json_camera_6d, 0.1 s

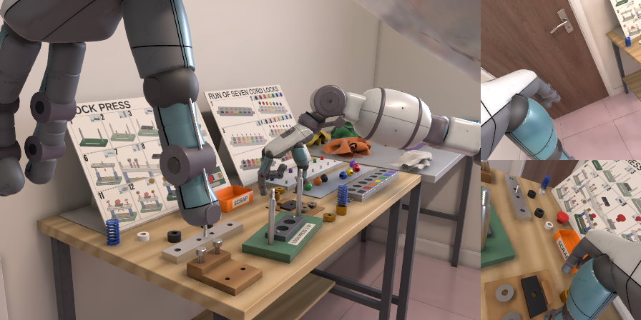R 106 73 1133, -2 97 24, -99 2 -15, 47, tips 21 12 153, 21 104 155, 9 54 93. L -87 12 280, -1 97 24, 88 13 -45, 119, tips 22 14 152, 30 -130 154, 6 -130 154. Base. Camera 387, 2 -97 -24
{"right": {"position": [0.106, 0.073, 1.133], "rotation": [0.153, 0.244, -0.958, -0.988, 0.022, -0.153], "gripper": 0.047, "thumb": [0.021, 0.012, 0.153], "index": [0.021, 0.104, 0.155], "middle": [0.009, 0.054, 0.093]}, "left": {"position": [-0.087, 0.012, 0.280], "rotation": [0.469, -0.208, 0.858, 0.883, 0.127, -0.452], "gripper": 0.119, "thumb": [0.022, 0.014, 0.152], "index": [0.030, -0.130, 0.154], "middle": [0.006, -0.130, 0.154]}, "base": [0.000, 0.000, 0.000]}

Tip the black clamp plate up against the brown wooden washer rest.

{"right": {"position": [0.109, 0.088, 1.135], "rotation": [0.153, 0.245, -0.957, -0.988, 0.028, -0.151], "gripper": 0.048, "thumb": [0.021, 0.012, 0.153], "index": [0.021, 0.105, 0.155], "middle": [0.009, 0.054, 0.093]}, "left": {"position": [-0.087, 0.012, 0.280], "rotation": [0.469, -0.208, 0.858, 0.883, 0.126, -0.452], "gripper": 0.119, "thumb": [0.022, 0.014, 0.152], "index": [0.030, -0.130, 0.154], "middle": [0.006, -0.130, 0.154]}, "base": [0.000, 0.000, 0.000]}
